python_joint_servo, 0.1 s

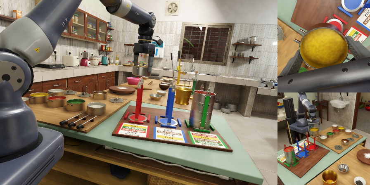R joints 33 45 48 1 87 14, 544 -305 261, 1 1 -100, -72 -69 -2, 95. Torso joints 497. Base. Camera -279 -328 316, 98 3 -22, 5 -99 9
arm.servo_j([0.569, 0.784, 0.838, 0.015, 1.516, 0.240])
arm.gripper.move(0.095)
torso.move(0.497)
base.move(0.000, 0.000, 0.000)

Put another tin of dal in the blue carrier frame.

arm.servo_j([0.660, 0.825, 0.755, 0.014, 1.560, 0.131])
arm.gripper.move(0.084)
